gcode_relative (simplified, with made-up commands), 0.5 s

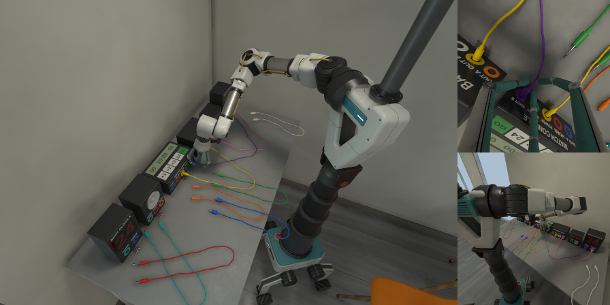R 511 -354 40, 15 -12 -98, 39 92 -5, 24, tips 0 -19 199, 16 9 199, -16 9 200. Base. Camera 576 498 1029, -18 -66 -73, -98 22 4

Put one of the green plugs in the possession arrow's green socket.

G91 G1 X-3.6 Y2.6 Z12.5 A-0.2 B-0.2 C-0.3 S24.5
M100 (thumb) 0.0 1.0 0.8
M100 (index) -4.0 -1.5 0.1
M100 (middle) 1.7 -0.6 0.2
M100 (base) -0.2 0.3 0.0
